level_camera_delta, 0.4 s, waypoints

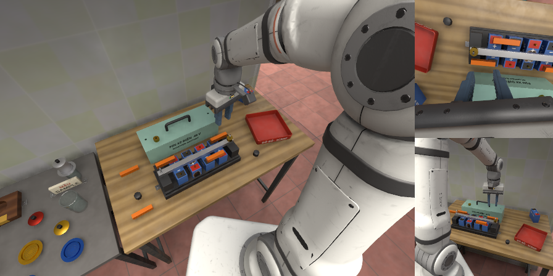R 51 455 429, 0 100 0, -75 0 -66, 31. Base. Head 8 53. Camera 1410, 0 79 61, 100 0 0

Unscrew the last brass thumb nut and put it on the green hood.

R530528501500527499500 B500500500 E499500
